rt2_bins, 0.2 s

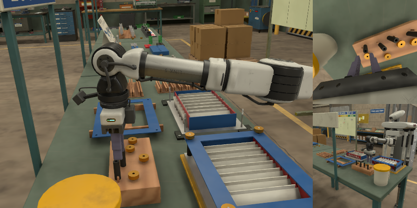R 917 91 134, 0 -1 -100, -14 -99 1, 27. Base. Camera 897 719 488, -11 -93 -36, -99 13 -3

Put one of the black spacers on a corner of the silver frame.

0 136 123 128 130 128 126 191 128 128 128
